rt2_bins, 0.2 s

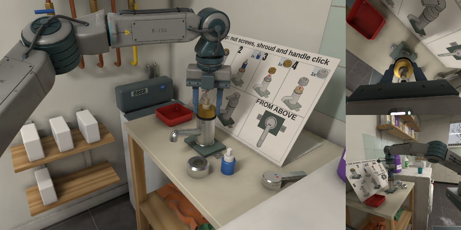R 672 -80 901, 2 1 -100, 46 -89 0, 49. Base. Camera 97 -405 1235, 70 54 -47, 61 -79 -1

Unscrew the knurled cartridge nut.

0 128 128 128 128 129 210 166 128 128 128
